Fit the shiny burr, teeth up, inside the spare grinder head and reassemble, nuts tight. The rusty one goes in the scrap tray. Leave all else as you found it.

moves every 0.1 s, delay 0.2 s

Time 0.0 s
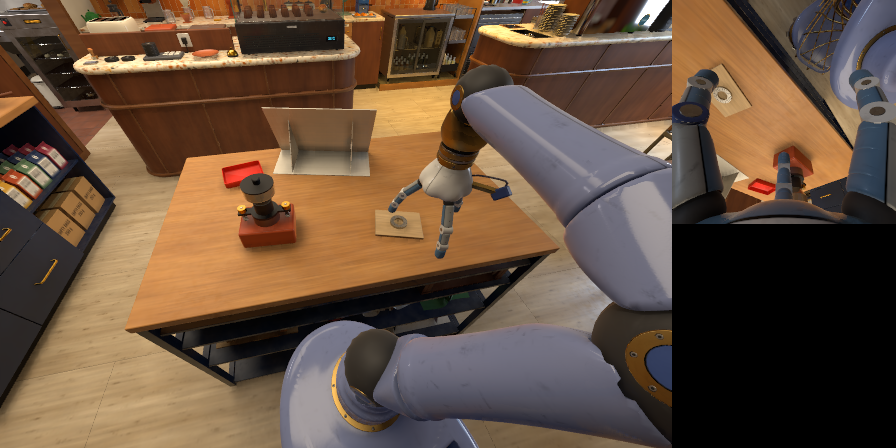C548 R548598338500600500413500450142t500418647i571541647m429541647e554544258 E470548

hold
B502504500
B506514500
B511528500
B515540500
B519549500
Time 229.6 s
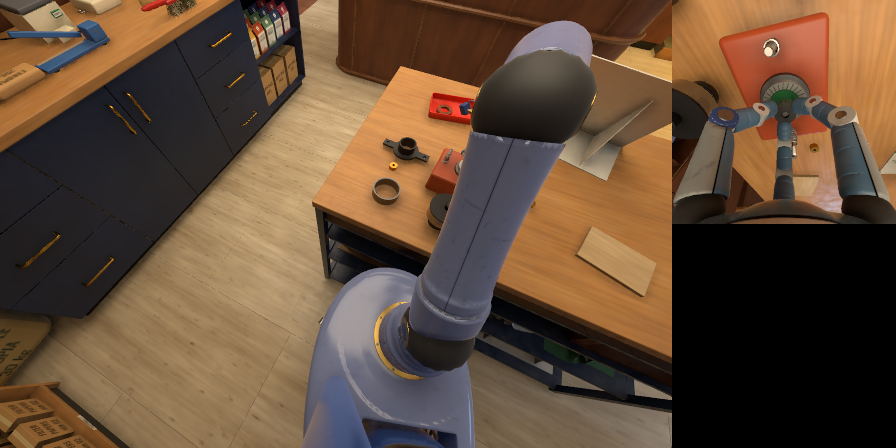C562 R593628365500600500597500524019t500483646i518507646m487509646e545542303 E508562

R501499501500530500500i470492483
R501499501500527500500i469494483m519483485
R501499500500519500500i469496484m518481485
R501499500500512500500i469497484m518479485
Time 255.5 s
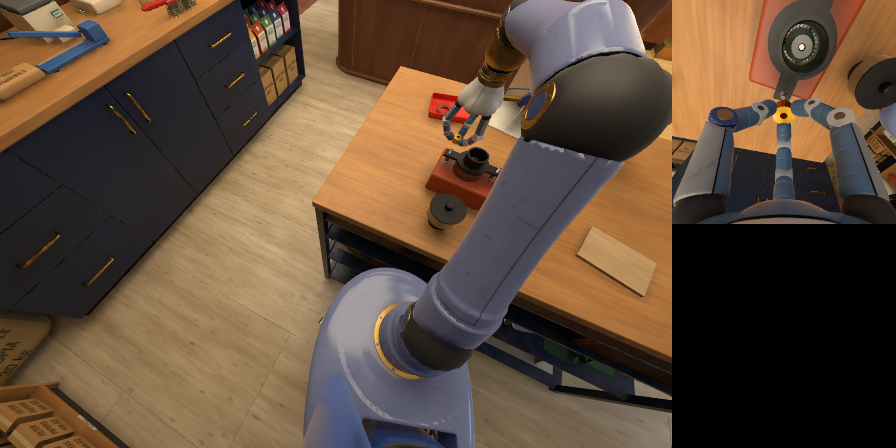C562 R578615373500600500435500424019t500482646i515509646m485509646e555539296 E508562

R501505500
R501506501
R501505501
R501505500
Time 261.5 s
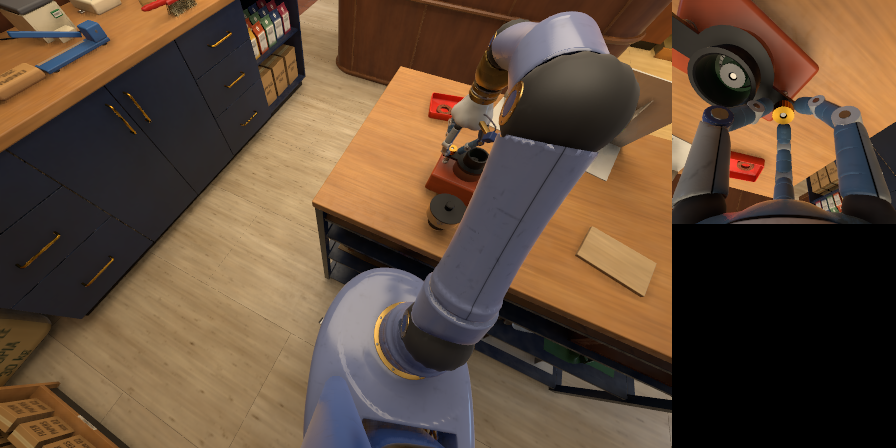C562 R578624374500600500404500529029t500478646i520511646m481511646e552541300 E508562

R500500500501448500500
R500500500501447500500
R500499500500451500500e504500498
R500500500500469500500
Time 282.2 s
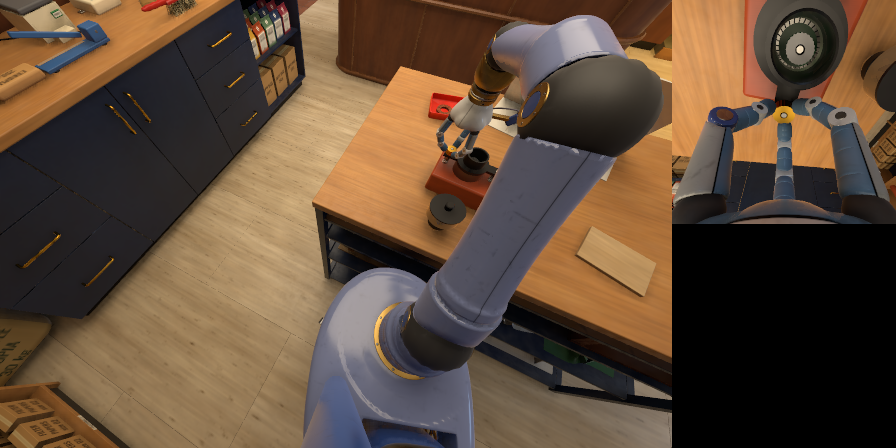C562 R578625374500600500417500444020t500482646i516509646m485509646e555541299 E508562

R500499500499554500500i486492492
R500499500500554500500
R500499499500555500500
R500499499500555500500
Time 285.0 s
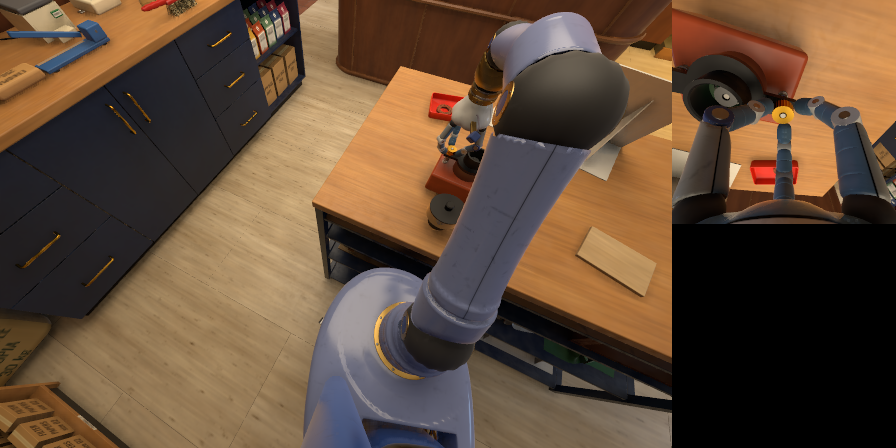C562 R578625374500600500422500563028t500478646i519511646m481511646e550541301 E508562

R500500500500448500500
R500500500500447500500e504500498
R500500500501447500500
R500500500501448500500
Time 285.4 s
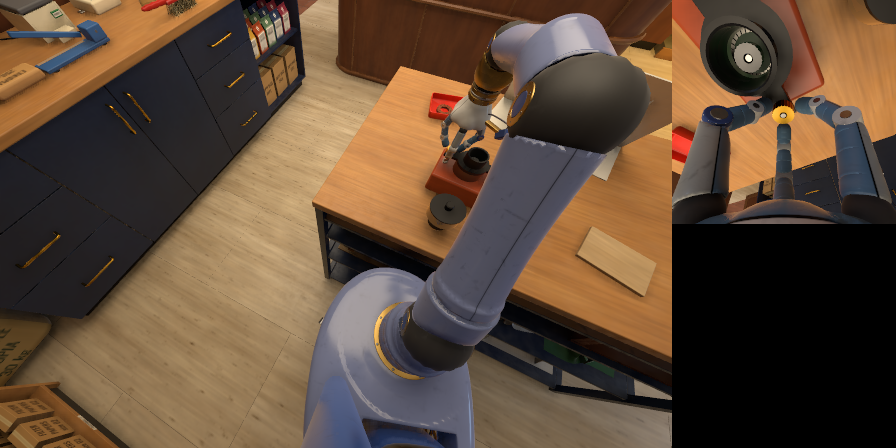C562 R578625374500600500400500490029t500477646i520511646m481511646e554541300 E508562

R500499499500452500500
R500500500500470500500
R500500500500488500500
hold
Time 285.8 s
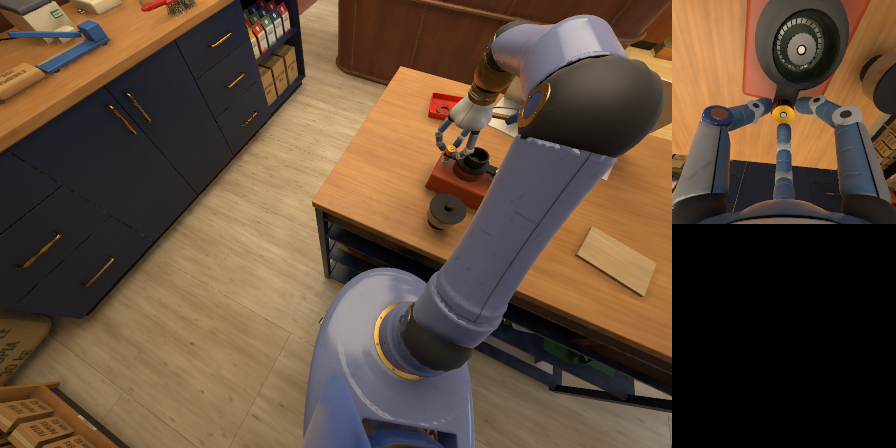C562 R578625374500600500434500425029t500477646i520511646m481511646e557541299 E508562

hold
R500500500500502500500t500502500i498499500m502499500
R500500500500503500500t500504500i496498500m504498500
R500500500500504500500t500504500
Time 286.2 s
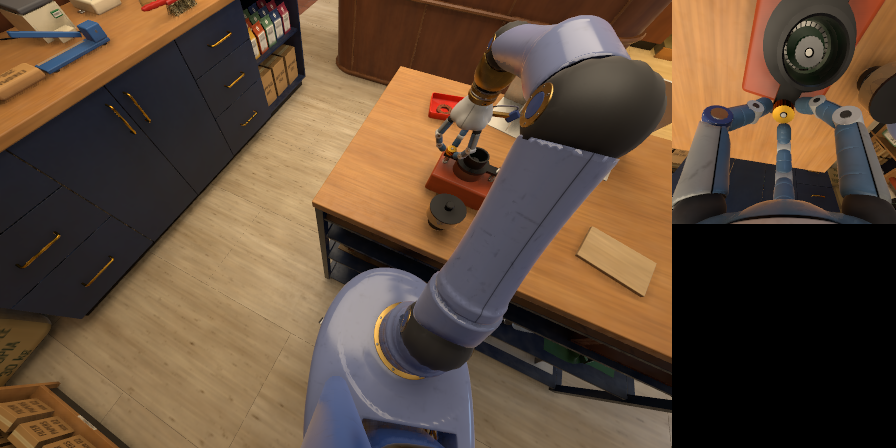C562 R578625374500600500435500424029t500477646i520511646m481511646e557541299 E508562

R500500500500504500500t500504500i496498500m504498500
R500500500500507500500t500499500i496498500m504498500
R500500500500513500500t500504498i495497498m505497498
R500500499500529500500t500512494i485492491m514491491
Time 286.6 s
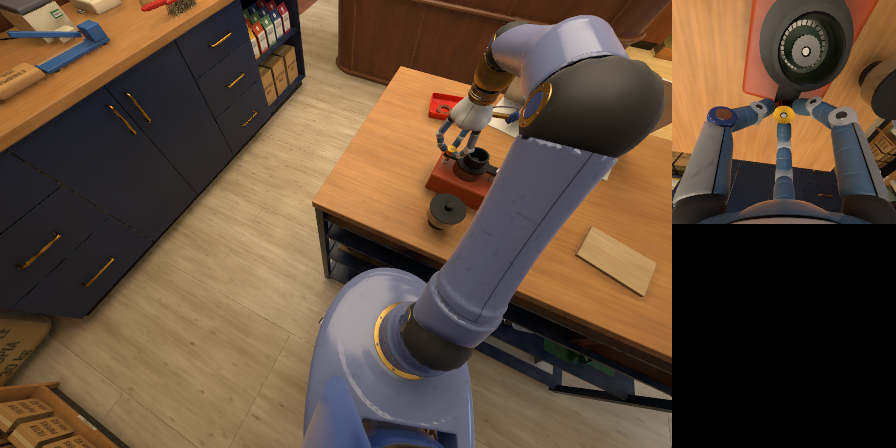C562 R578625374500600500429500430022t500480647i517509647m484509647e556541299 E508562

R501500500500545500500t500520490i476487484m522486485
R501499500500552500500t500521489i475487483m524485483
R501499500500554500500m523485484
R501499499499555500500
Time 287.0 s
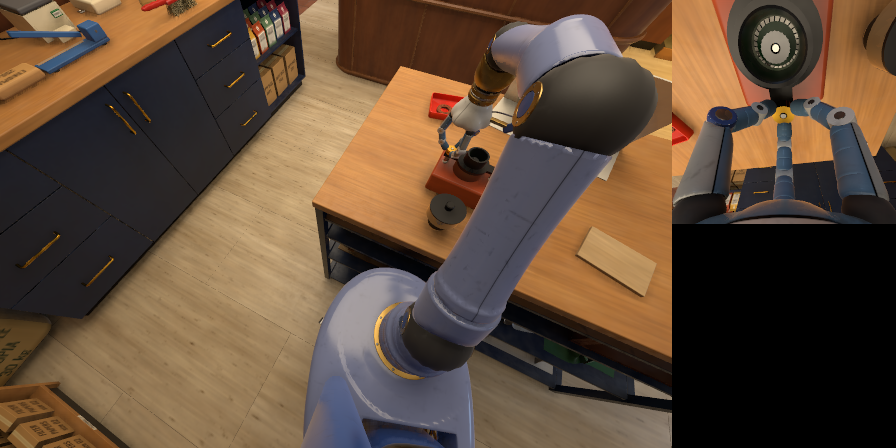C562 R578625374500600500405500470018t500482646i515508646m486509646e555541299 E508562

R500499499499555500500t500519490
R500499499499555500500m523484483
R500499499500555500500
R500499499500554500500
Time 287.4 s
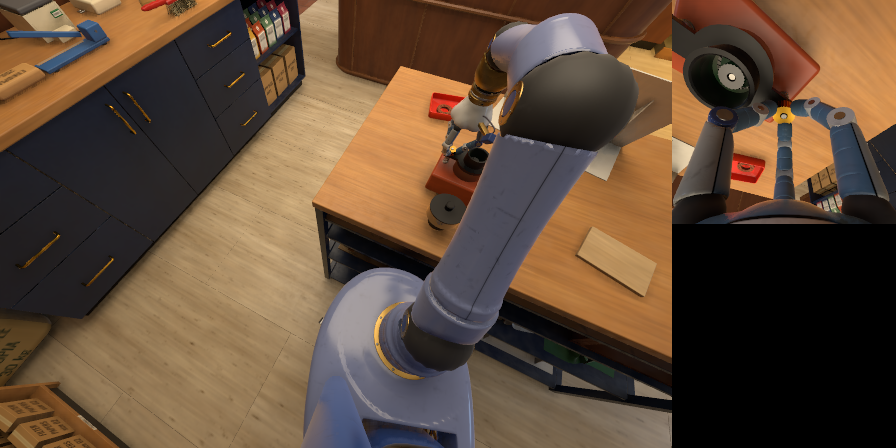C562 R579625374500600500412500548018t500483646i515508646m486509646e552541300 E508562

R500499499500554500500
R500499499499555500500e489502505
R500499499499554500500
R500498500500555500500
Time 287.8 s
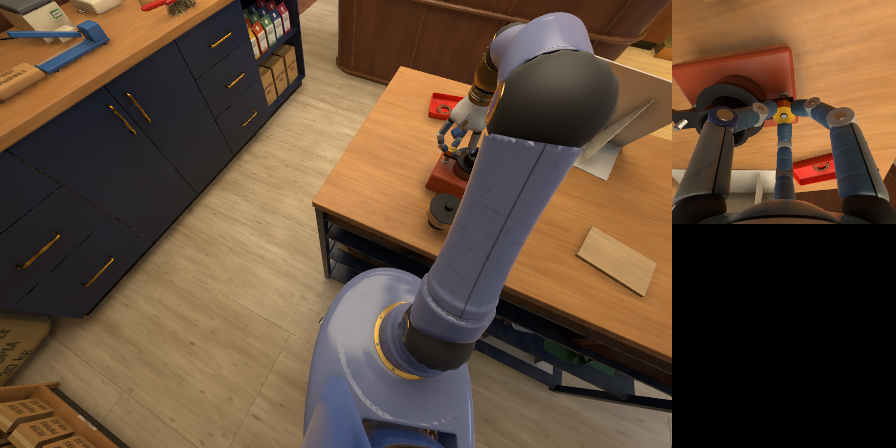C562 R579625374500600500483500599018t500483645i515508646m486509646e547541302 E508562

R500498500500551500500
R500499500500531500500
R500499500500511500500
hold
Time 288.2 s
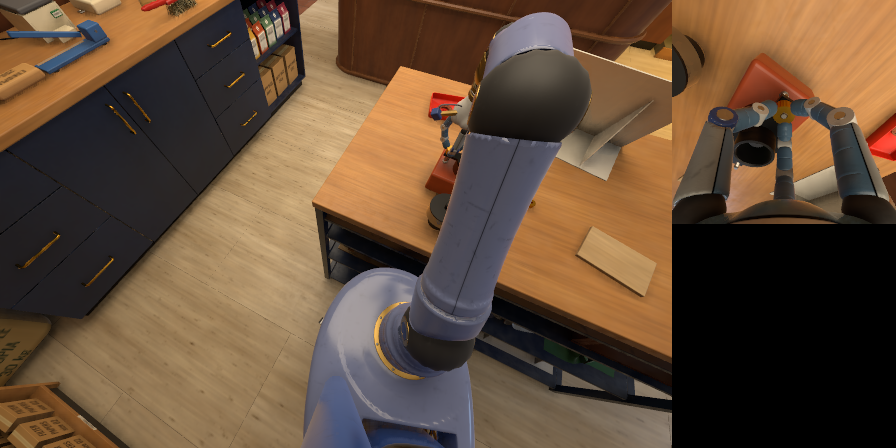C562 R579625374500600500549500587018t500483646i515508646m486509646e544542303 E508562

R500498500500500500500
Rt500514493i481491489m517487489
Rt500505498i493497497m506495497
R500497499t500499500i501500500m499500500
R500497499t500499500i501501500m499501500
R500495500t500499499i501501499m499501499
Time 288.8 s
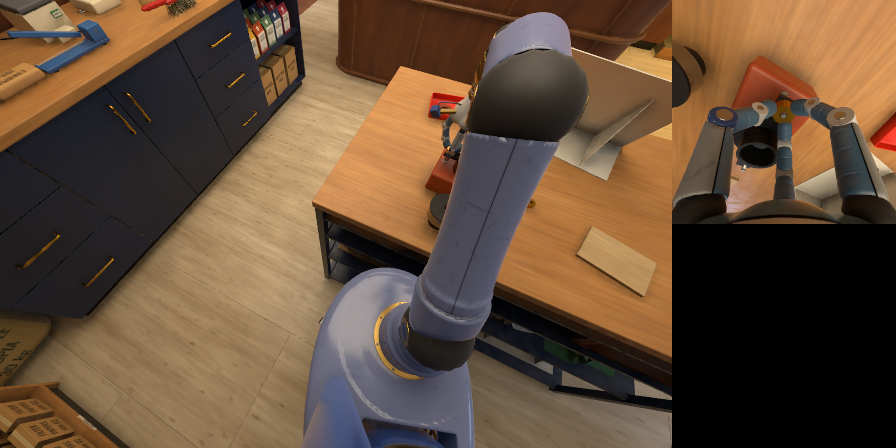C562 R579625374500600500550500587020t500481646i516509646m485510646e544542303 E508562

R500488500t500498499i501501499m499501499
R501480499t500494500i505503500m495503500
R503471498t500493501i506504501m492504501
R508465497t500494501i506504501m493503501
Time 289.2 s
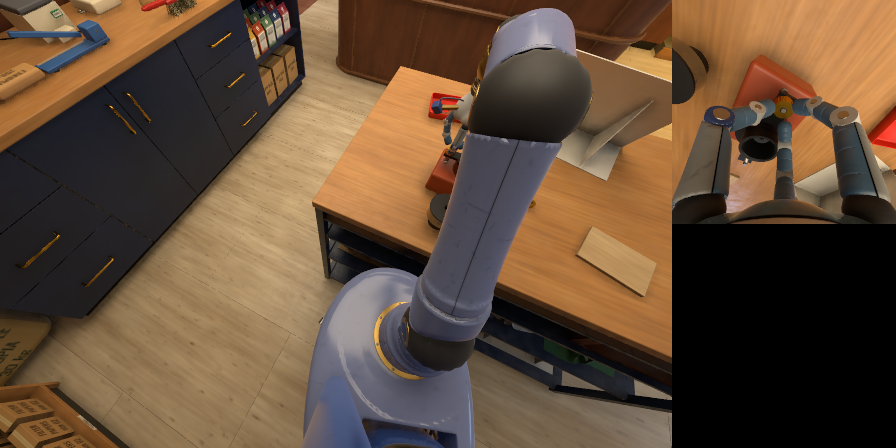C562 R579620374500600500550500587026t500478645i518510646m483511646e544541302 E508562

R522471492
R537481486
R550493481m499500500
R557504478500501500500
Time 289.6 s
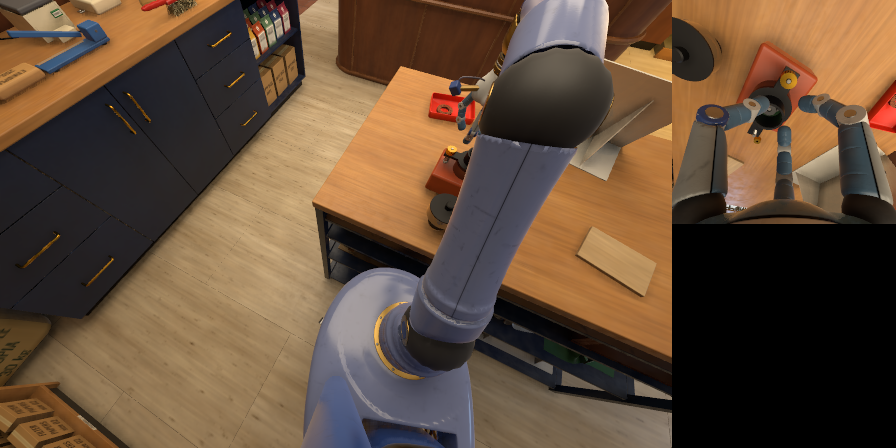C562 R585609371500600500550500587038t500473646i524514646m477514647e546540300 E508562

R559514477
R557520477
R555525478
R554530479
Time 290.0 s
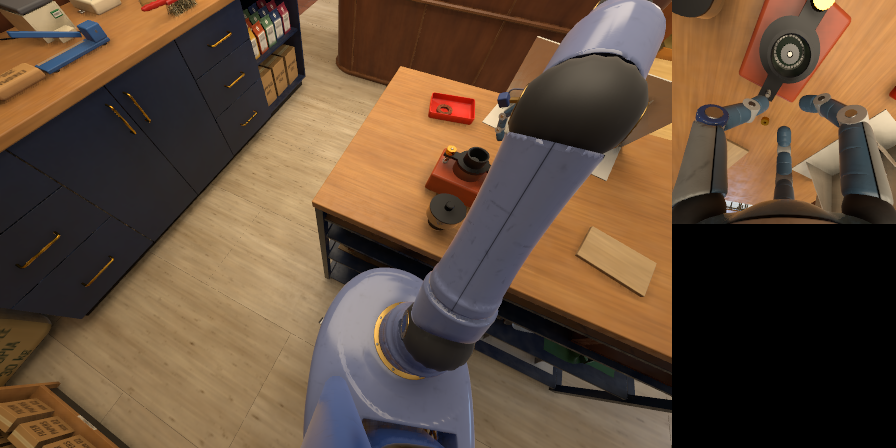C562 R609612362500600500551500586039t500473646i524514647m476514647e555542301 E508562

R551535480
R547539481e526519510
R540544483500501499500
R531547488
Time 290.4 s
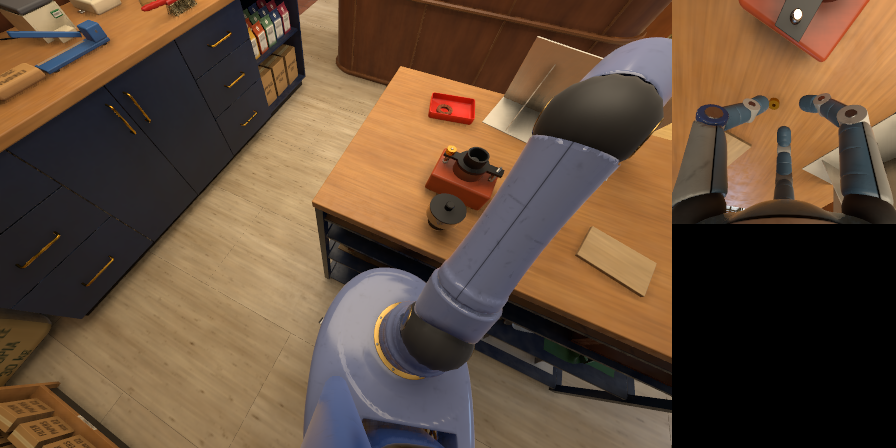C562 R632625353499600500551501586039t500473646i524514647m476514647e567548304 E508562

R520542492
R510533496
R503519499
R500506500
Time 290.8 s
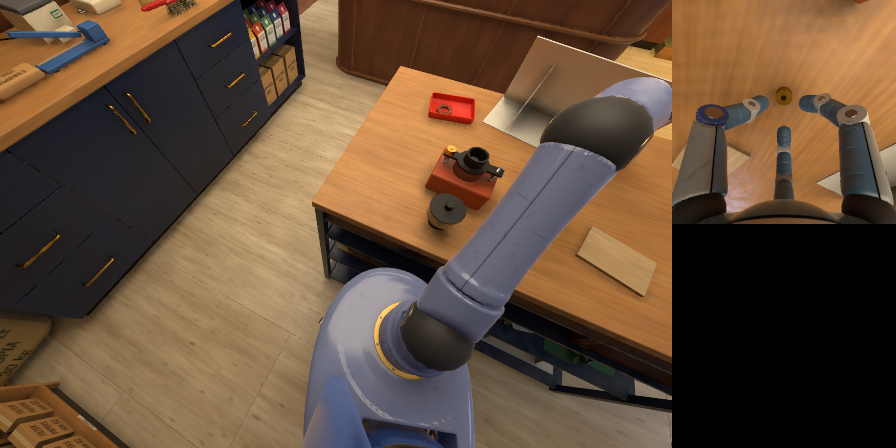C562 R644645348499600499551501586039t500473646i524514647m476514647e578557308 E508562

hold
hold
R499507501
R499513500
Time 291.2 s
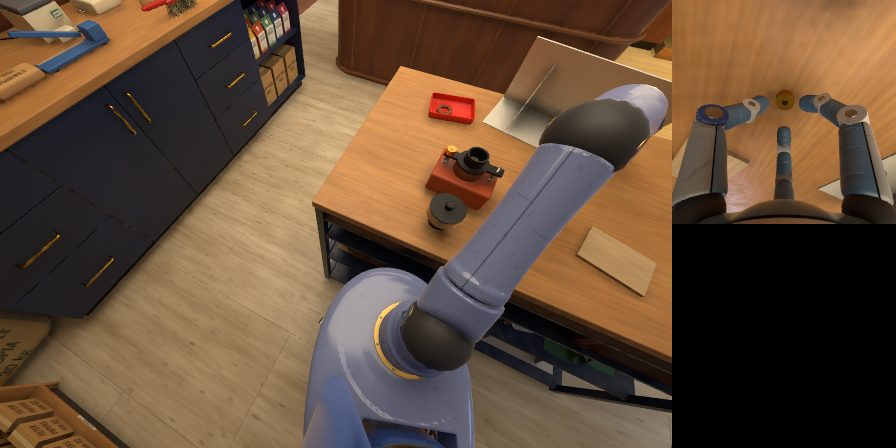C562 R644647348500600500551500586039t500473646i524514647m476514647e578558309 E508562

R500515500
R500511500
R500507500
hold
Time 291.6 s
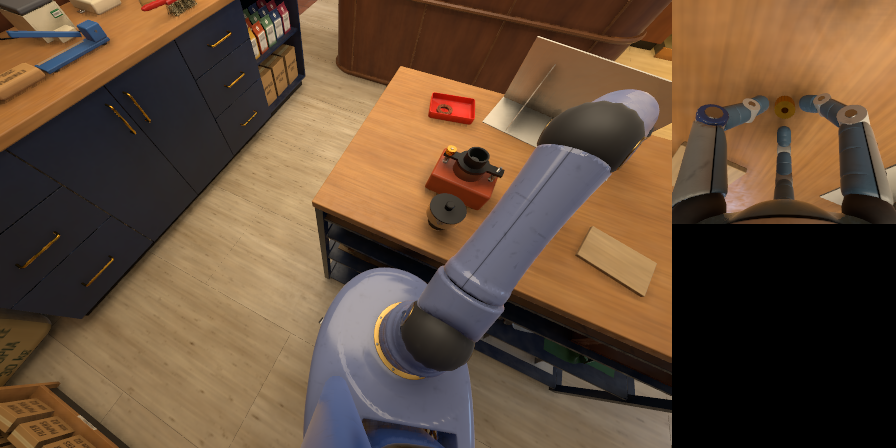C562 R644652348500600500551500586039t500473646i524514647m476514647e579559310 E508562

R500500500
hold
Rt500502500i498499500m502499500
Rt500508500i493496500m507496500
Rt500507500i494497500m505497500
Rt500504499i494497498m506497498
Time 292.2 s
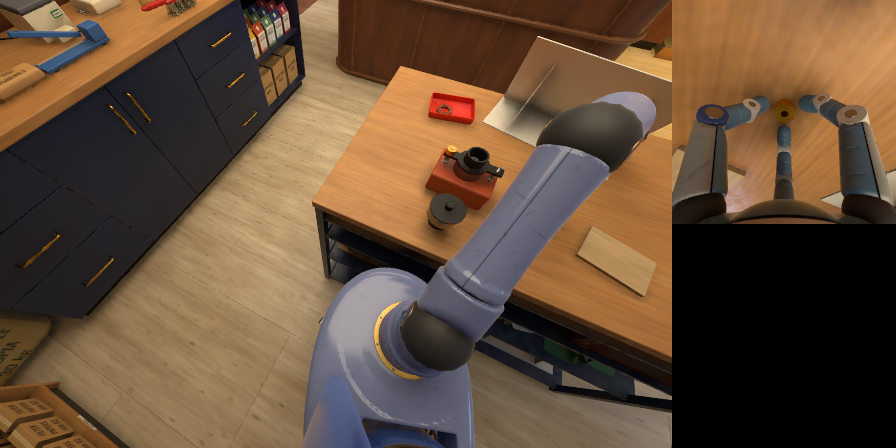C562 R644653348500600500551500586035t500475646i522513647m478513647e579559310 E508562

Rt500501500i498499500m502499500
Rt500504500i496498500m504498500
Ri497498501
Rt500504500i496498500m503498500
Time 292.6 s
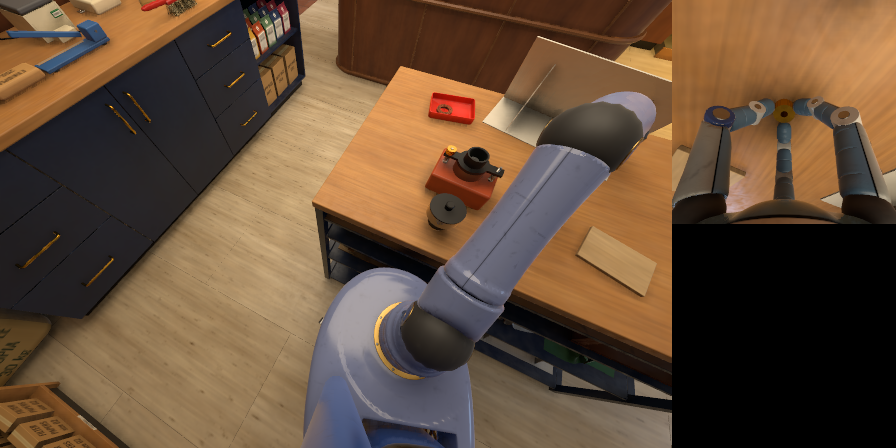C562 R644653348500600500551500586025t500479646i518510646m483510646e579559310 E508562

Rt500503498i496497497m504498497
Rt500507496i490494494m509495495
Rt500510495i487492492m512493493
Rt500508497i490494495m509495496
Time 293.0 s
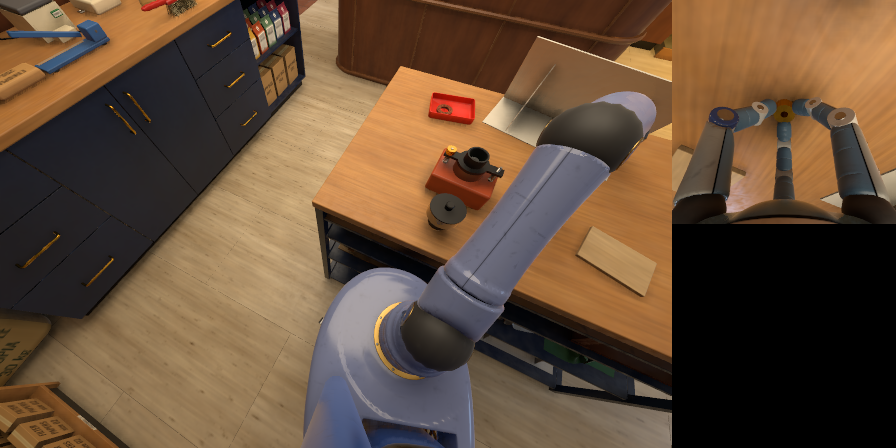C562 R644653348500600500551500586021t500482646i516510646m485509646e579559310 E508562

Rt500507497
hold
hold
R500491500
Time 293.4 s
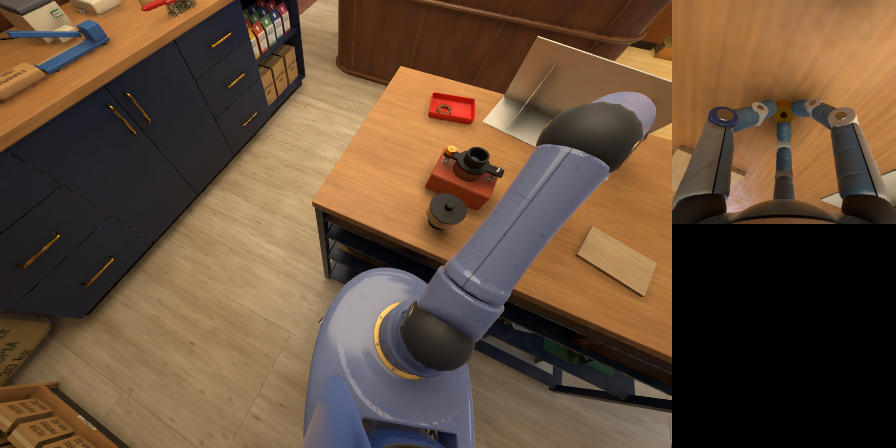C562 R644653348500600500551500586020t500482646i515509646m485509646e579559310 E508562

R499480500
R495467501
R489457503
R479452505500501500500t500508496i490493495m510494495
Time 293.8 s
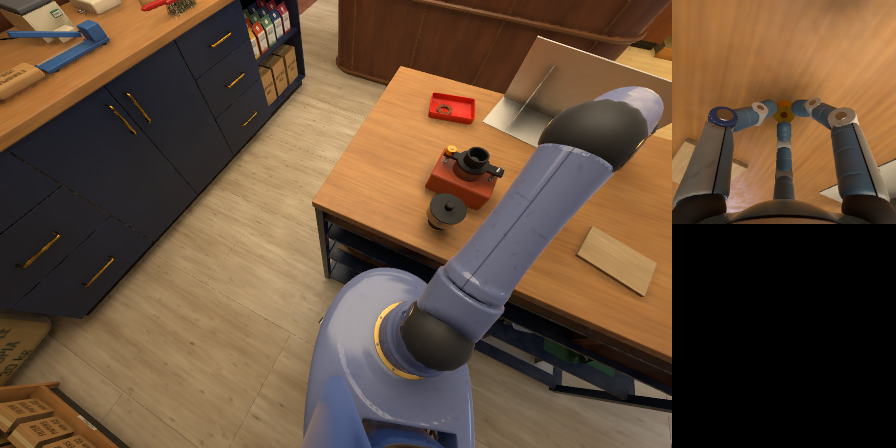C562 R643647348500600500551500586020t500482646i515509646m485509646e578558309 E508562

R469453507t500509496i489492494m511494494
R459457510t500510495i487491493m513493493
R453463511t500511494i486491492
R450471511500501501500t500511495m513492493
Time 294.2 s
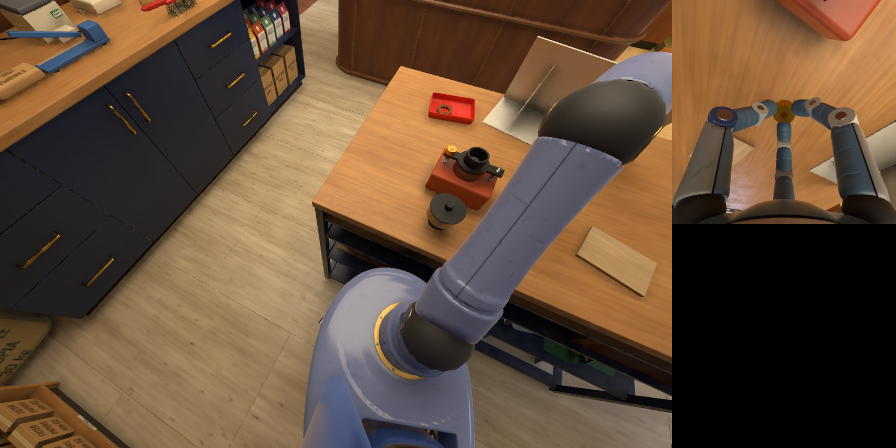C562 R633627350501600500552499585019t500482646i515509646m485509645e570549304 E508562

R452478511
R460485509
R471490507499500501500
R484495504t500509496i489492494m511494495
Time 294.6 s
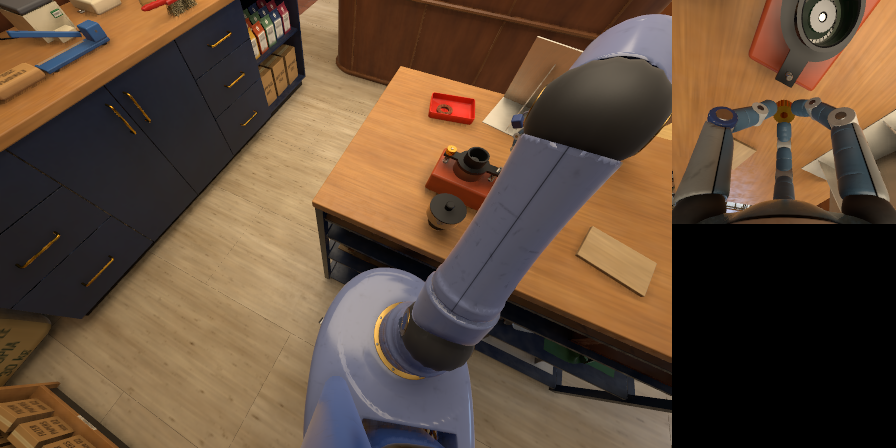C562 R613616355501600501553499585019t500482646i515509646m485508645e557541298 E508562

Rt500507497i491494495m508496496
hold
Rm508495496
hold
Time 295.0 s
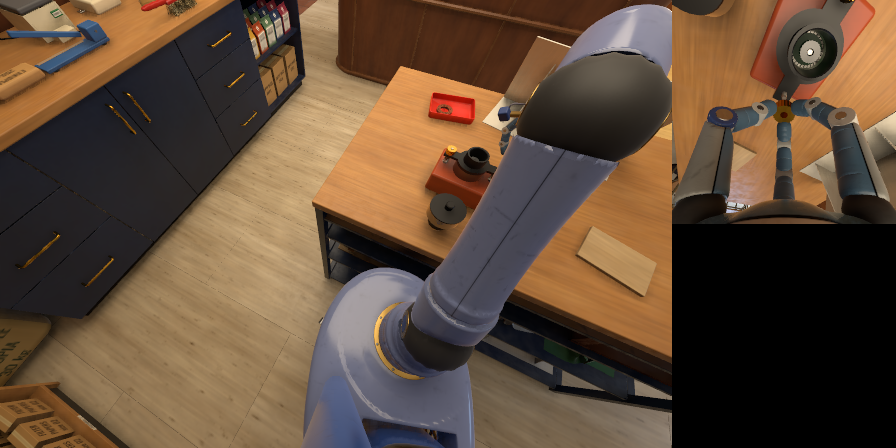C562 R607614357500600500553500585019t500482646i516509646m485509646e554539296 E508562

R500502500
R500505500
R500506500
R500506500
R500505500
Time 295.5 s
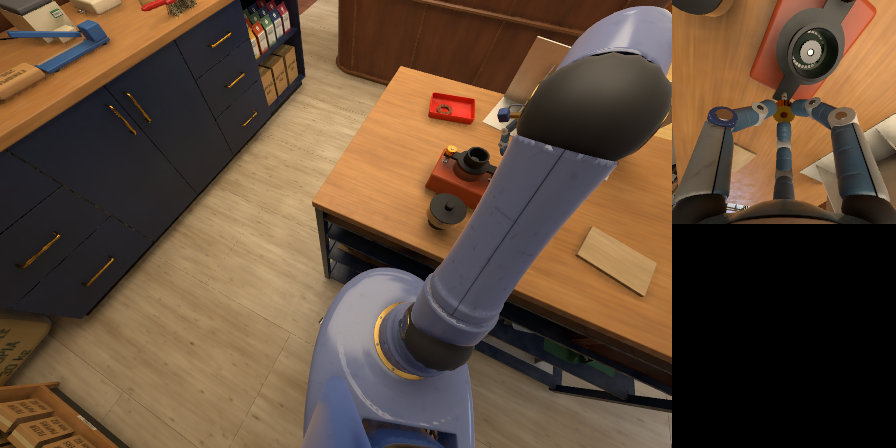C562 R607616357500600500553500585019t500482646i516509646m485509646e554539297 E508562

R500505500
R500505500
R500506500
R500506500
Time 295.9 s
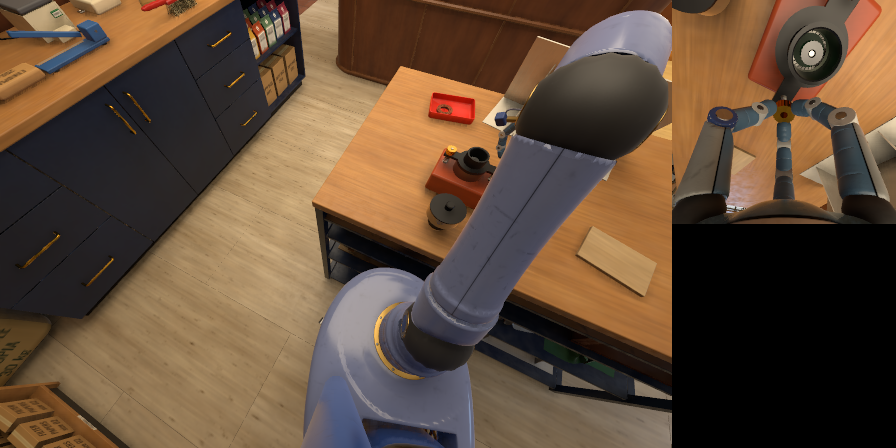C562 R607618357500600500553500585019t500482646i515509646m485509646e554540297 E508562

R500505500e497501504
R500505500
R500505500
R500505499
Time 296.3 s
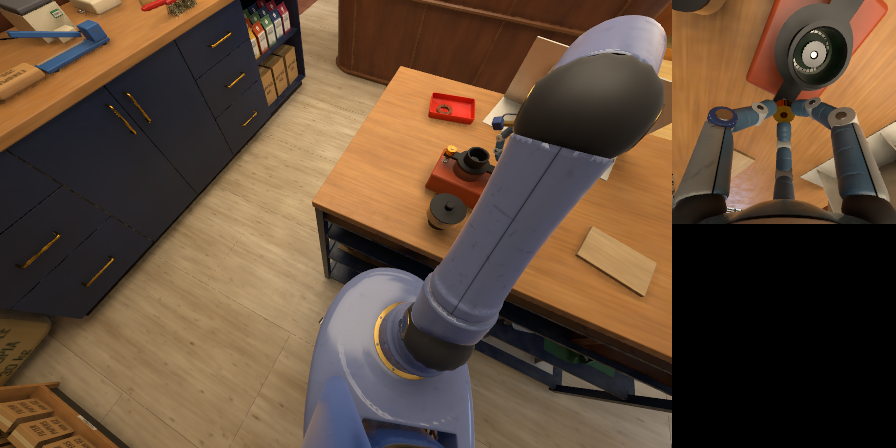C562 R607620357500600500553500585019t500482646i515509646m485509646e554540298 E508562

R500505500
R500505500
R500504500
R500503500
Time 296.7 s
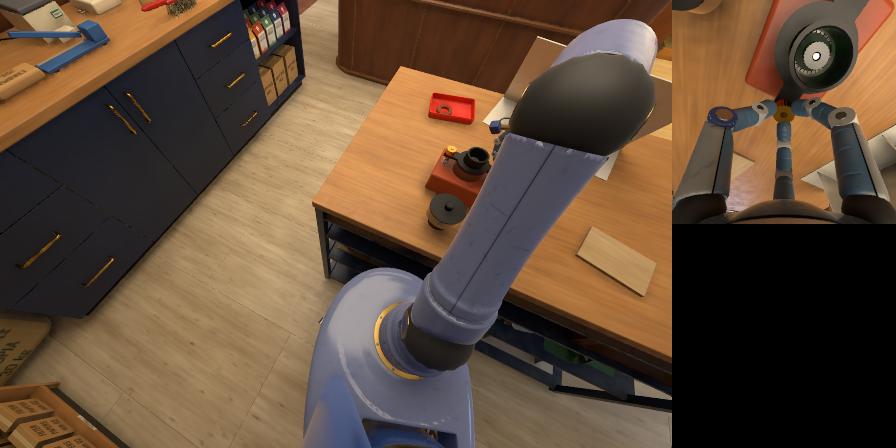C562 R607623357500600500553500585019t500482646i515509646m485509646e554540299 E508562

R500503500
R500503500
R500500500t500510495i489492494m511494494
Ri488492494
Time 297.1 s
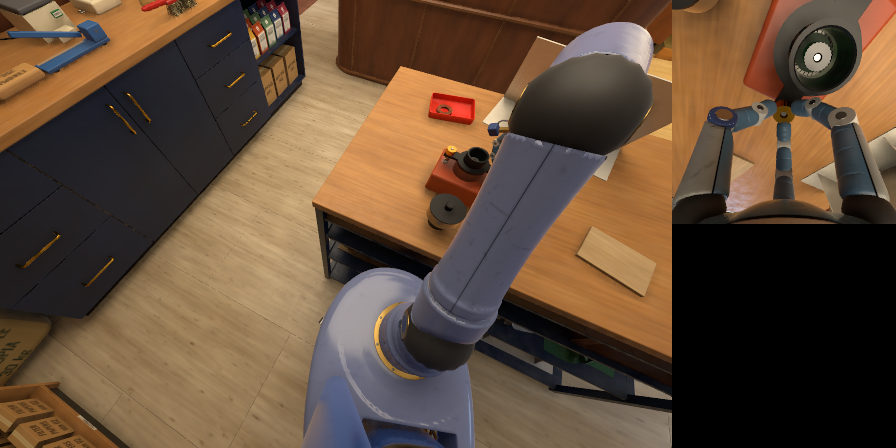C562 R607624357500600500553500585019t500482646i515509645m485508645e554541299 E508562

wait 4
R500500500500506500500t500508496i491493495m509495496
R500500500500515500500t500507497i491494496m508496497
R500500500500532500500
R500501500500548500500m508495496
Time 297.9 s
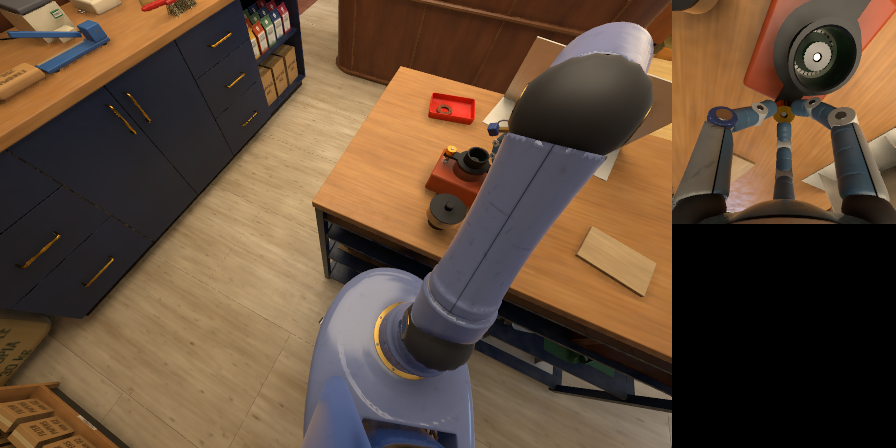C562 R607624357500600500556500583019t500482645i516509646m485509645e554541299 E508562

R500501501500556500500t500508497i489494495m508494496
R500500501500558500500t500510496i488493494m510493495
R500501501500558500500t500511495i487492493m512492494
R500501500500557500500t500512494i487492492m513492493
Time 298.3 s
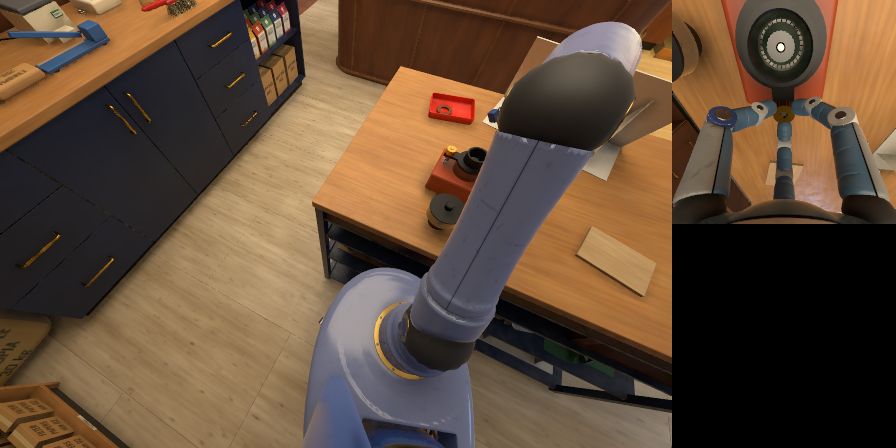C562 R607624357500600500594500535019t500482646i516508646m485509646e551541301 E508562

R500501500500557500500
R500501500500558500500e488507512
R500501500499557500500
R500500500499557500500
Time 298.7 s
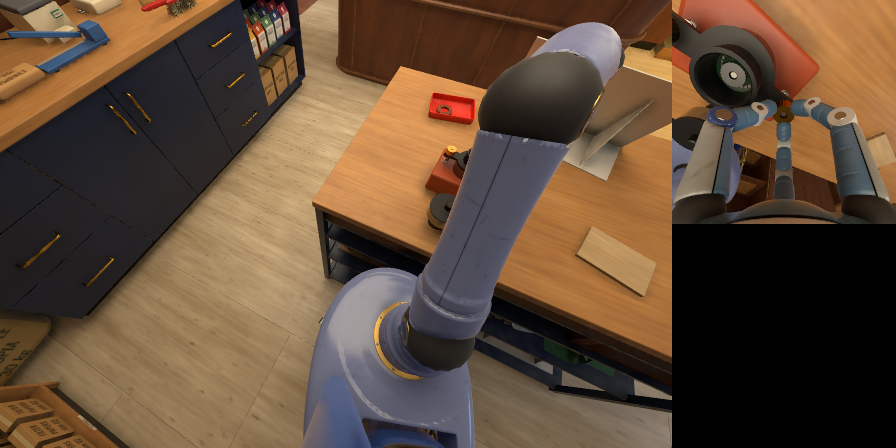C562 R607624357500600500582500443019t500482645i515508645m485508646e546544306 E508562

R500500500500558500500
R500501500500557500500
R500501499500557500500
R500501499500554500500
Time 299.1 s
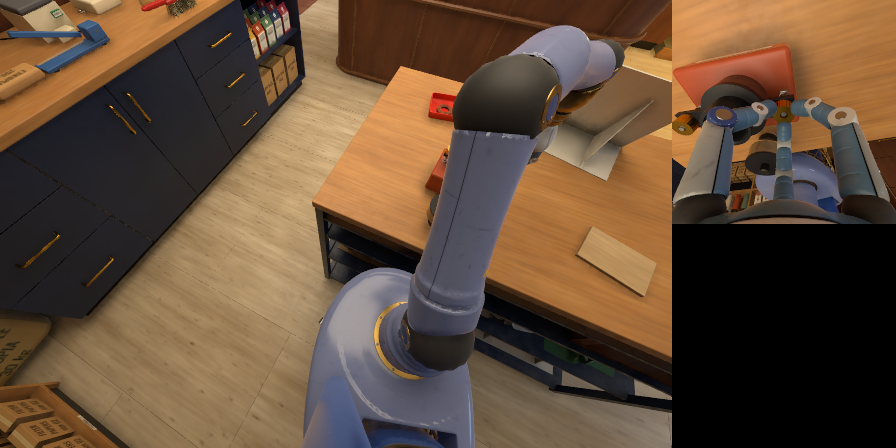C562 R607624357500600500522500402019t500482645i515508645m485509646e543546309 E508562

R500500499500534500500
R500500499499513500500
hold
Rt500510495i488494494m511493494
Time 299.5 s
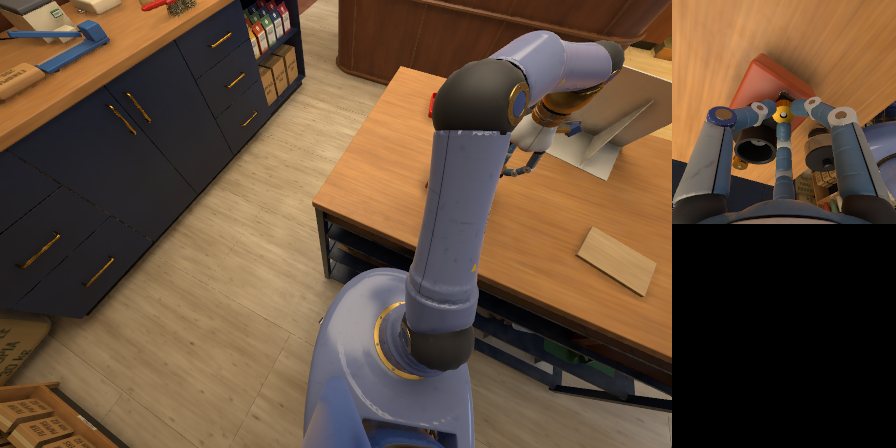C562 R606624357500600501451501413019t500482645i515508645m486508646e539549313 E508562

R501501499500499500500t500508496i490495495m509494495
R501501499500497500500t500503499i497498499m503498499
R500500499500494500500t500499500i501500500m500501500
R500500500500486500500t500499500m499501500
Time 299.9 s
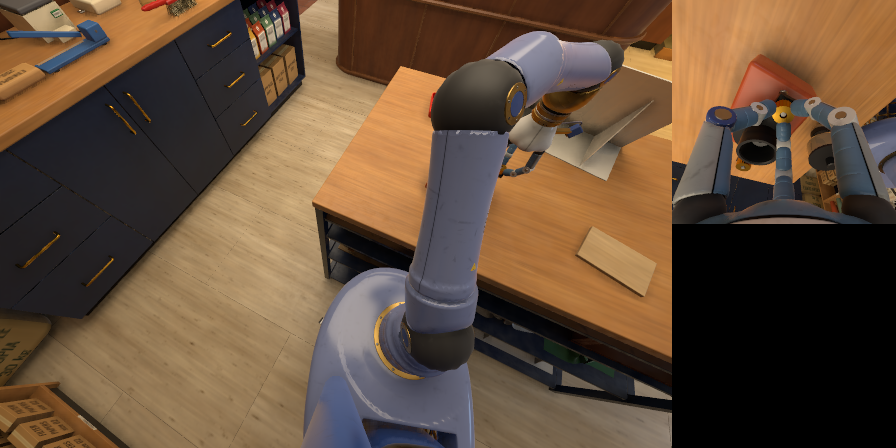C562 R607624357500600500451500413019t500481645i515508645m485508646e539549313 E508562

R501501500500477500500t500499500i502501500m499501500
R501500500500463500500t500498500i502501500m498502500
R500499500500451500500i502501500
R500499500500446500500
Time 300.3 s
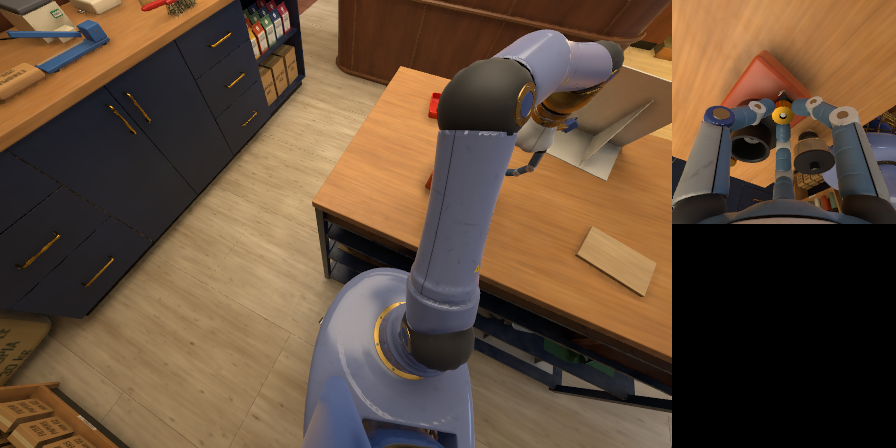C562 R607625356500600500476500403024t500479646i517509645m483509646e540548312 E508562

R500499500500445500500t500499500i502501500m498501500e508493491
R501499500501445500500t500499500m498501500
R500500500501445500500t500498501i502502501m498501501
R500500500500445500500
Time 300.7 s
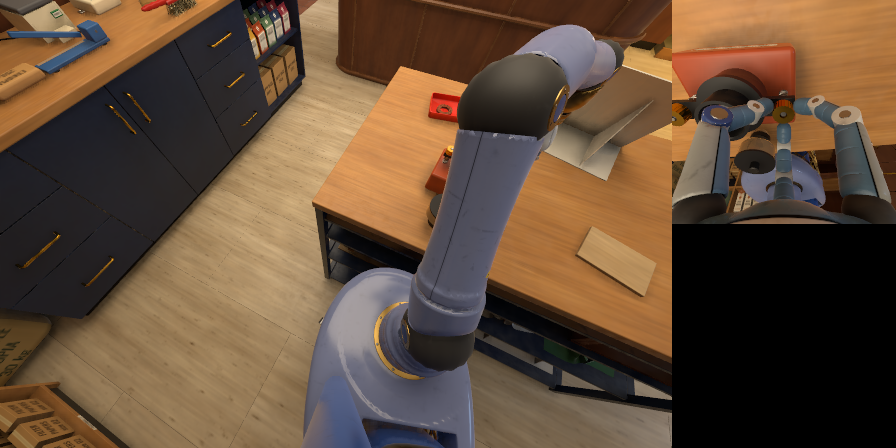C562 R607624357500600500561500421028t500477646i519510646m481511646e545544307 E508562

R501499500500446500500
R500500500500445500500m499501500
R500500500500445500500
R500499500500445500500
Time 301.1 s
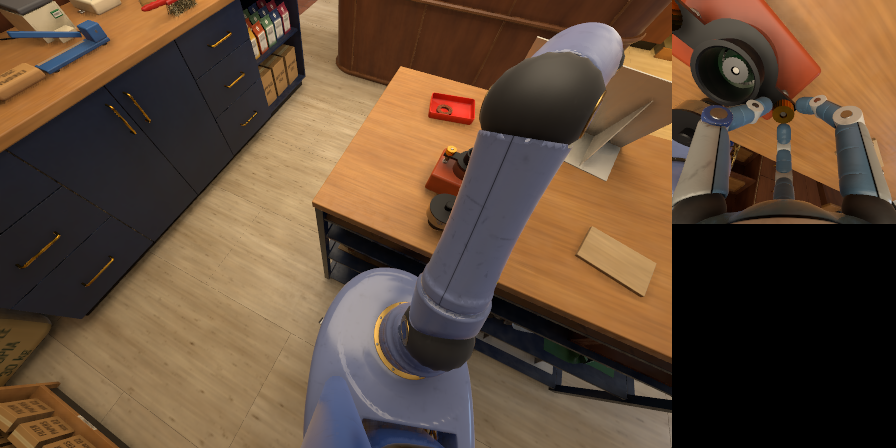C562 R607624357500600500598500480031t500476647i520512646m480512647e548543304 E508562

R501499500501446500500
R500499500501445501500
R500499500500448500500
R500500500500468500500
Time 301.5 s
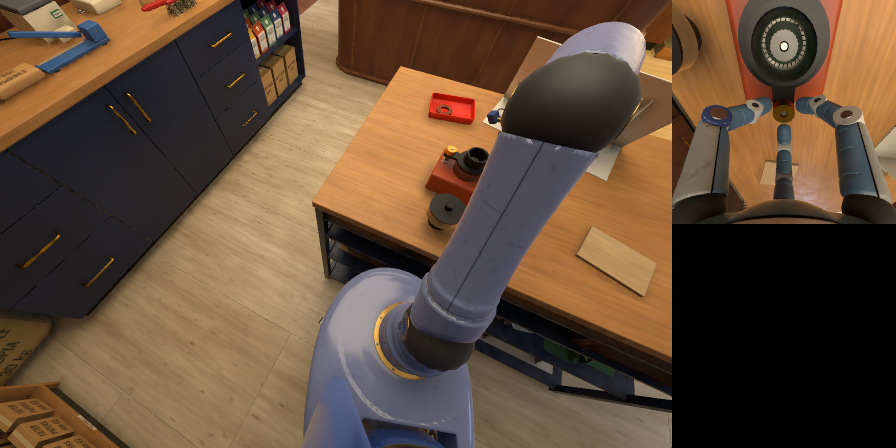C562 R607624357500600500581500558032t500476647i520512646m479512647e552541300 E508562

R500500500500488500500
hold
hold
R500500500500502500500t500503500i498499500m503498500
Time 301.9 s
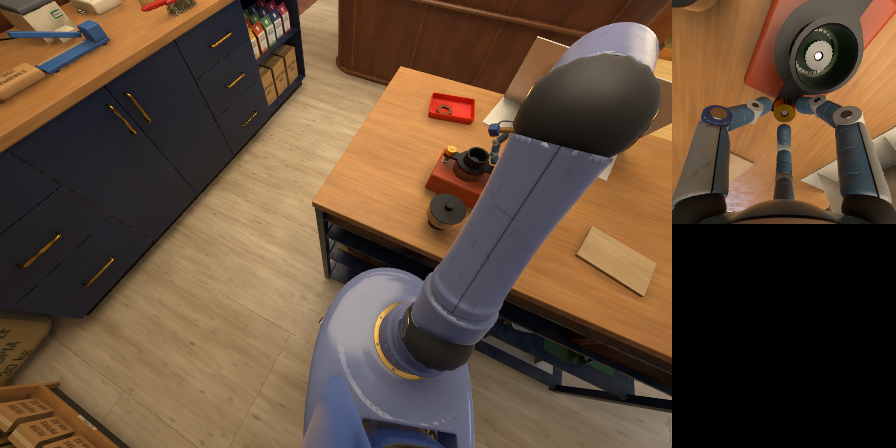C562 R607624357500600500552500585032t500476647i520512646m479512647e554540298 E508562

R500500500500504500500t500505500i496498500m505497500
R500500500500504500500t500505500
R500500500500504500500t500505500i496498500m505497500
R500500500500507500500t500501500i500499500m502499500
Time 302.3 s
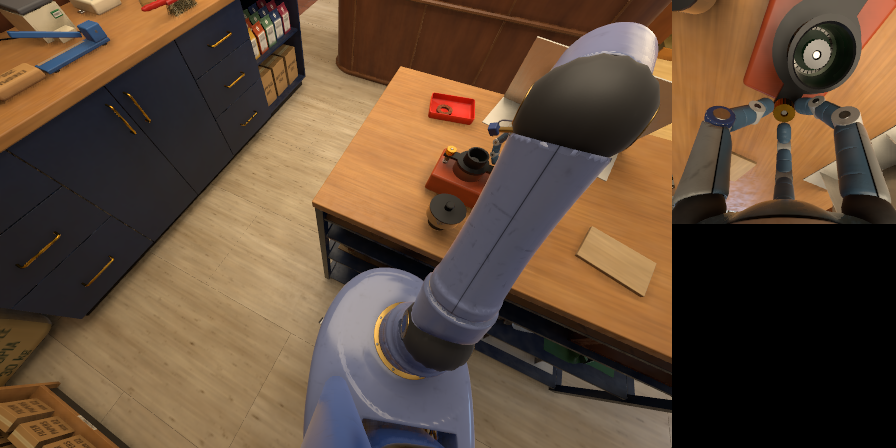C562 R607624357500600500555500583026t500479647i518511646m482511647e554540298 E508562

R500500500500513500500t500504498i495497498m505497498
R500501500500530500500t500506497i492496496m507496496e493503506
R499501500500547500500m506496496
R499500500500555500500t500507497i491496496m506496496
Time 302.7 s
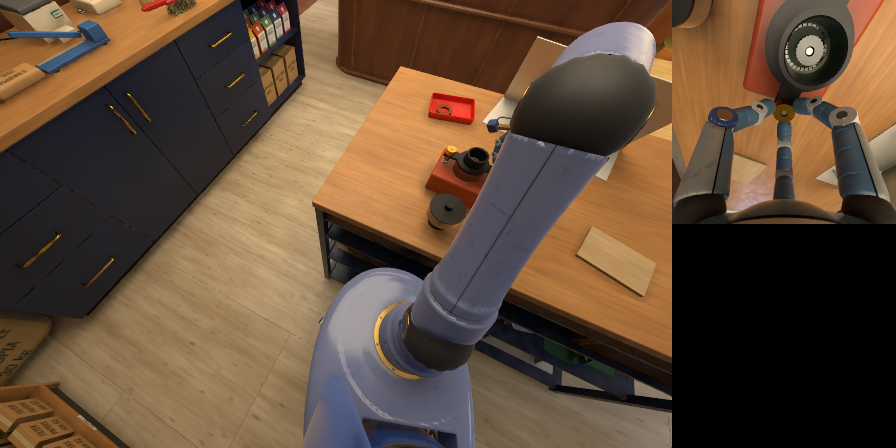C562 R607624357500600500574500567021t500481647i517509646m486509646e553541300 E508562

R500500500500557500500t500508496i490494495m508495495
R500500500500557500500t500509496i489493494m510494495
R500500500500557500500t500511495i487492493m511493494
R500500500500557500500t500512495i486492493m513492493
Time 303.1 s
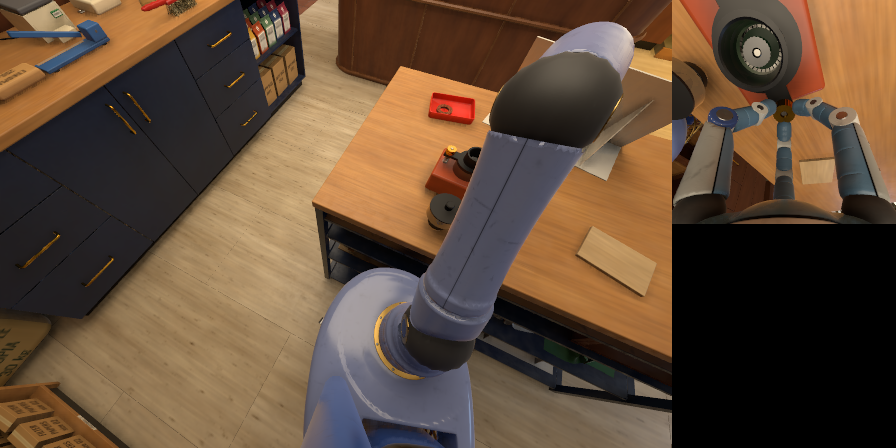C562 R607624356500600500600500501020t500482646i516510646m486509646e550542302 E508562

R500500501500557500500t500512494i485491492
R499500500500557500500i486491492e488507512
R499500500500557500500t500512494
R500500500499557500500
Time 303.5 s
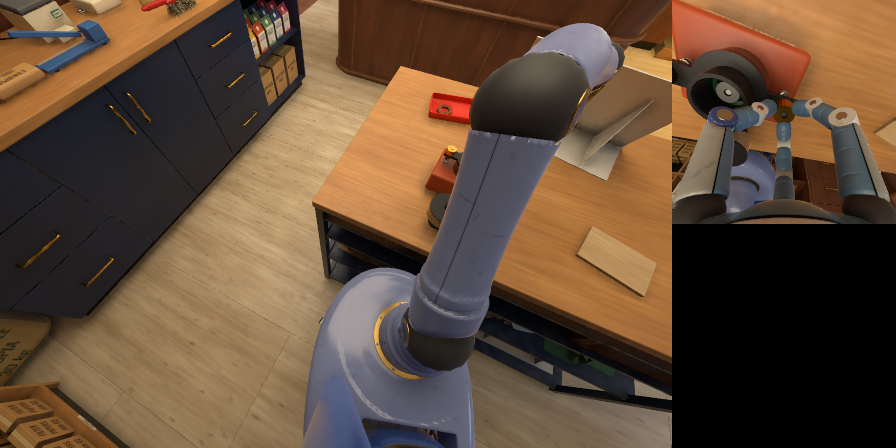C562 R607624357500600500559500419019t500482646i515510646m485508646e545544307 E508562

R500500500499557500500
R500500500500557500500
R500500500500552500500
R500500499500533500500
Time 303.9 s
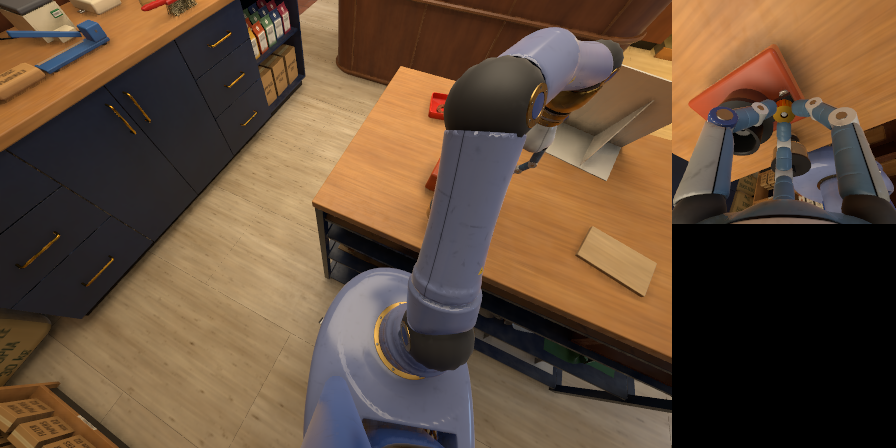C562 R606624357500600500479500402019t500482646i516510646m486508646e540548311 E508562

R500499499500512500500
Rt500510495i489492494m511494494
Rt500512495i487491493m513493493
Rt500509496i489493495m510494495
